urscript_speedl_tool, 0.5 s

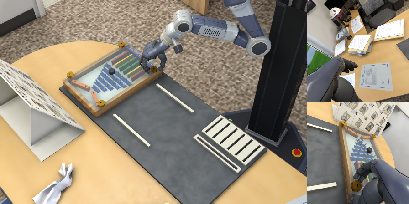R -41 1120 1139, 1 100 0, -100 1 -8, 33, tips 15 23 124, 24 71 125, 6 71 125, -10 39 62, -21 39 57. L 498 777 638, 0 100 0, 58 0 82, 96, tips 15 12 123, 21 -106 124, 4 -106 125, -13 -107 122, -28 -104 102. Base. Camera 1189, -3 76 65, 100 4 0

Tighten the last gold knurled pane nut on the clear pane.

speedl(in_tool([-0.002, 0.001, 0.000, 0.00, -0.02, -1.91]), a=5) # right
rq_move(195) # right
set_thumb([-0.001, 0.010, 0.000]) # right
set_index([0.000, -0.009, 0.000]) # right
set_middle([0.001, -0.012, 0.000]) # right
set_ring([0.000, 0.002, 0.009]) # right
set_little([-0.002, -0.001, 0.003]) # right
speedl(in_tool([0.001, -0.001, 0.000, 0.00, 0.00, 0.00]), a=5) # left
rq_move(0) # left
set_thumb([0.000, 0.000, 0.000]) # left
set_index([0.000, 0.000, 0.000]) # left
set_middle([0.000, 0.000, 0.000]) # left
set_ring([0.000, 0.000, 0.000]) # left
set_little([0.000, 0.000, 0.000]) # left
set_base([0.000, 0.000, 0.000])
